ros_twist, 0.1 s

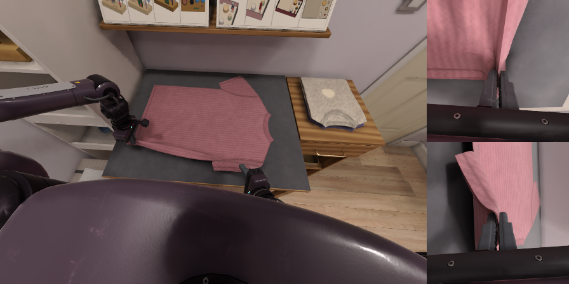R 310 -58 116, 76 41 -50, 52 8 85, 3. L 367 442 51, -10 13 -99, -99 -10 9, 3. Base. Head 11 62. Camera 116 14 661, 46 9 -88, 20 -98 0

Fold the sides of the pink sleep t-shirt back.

right_twist: {linear: {x: 0.110, y: 0.011, z: 0.060}, angular: {x: -0.03, y: 0.27, z: 0.00}}
right_gripper: {position: 0.001}
left_twist: {linear: {x: 0.028, y: 0.004, z: 0.023}, angular: {x: 0.02, y: 0.08, z: 0.00}}
left_gripper: {position: 0.001}
cmd_vel: {linear: {x: 0.000, y: 0.000}, angular: {z: 0.00}}
head: {pan: 0.00, tilt: 0.00}
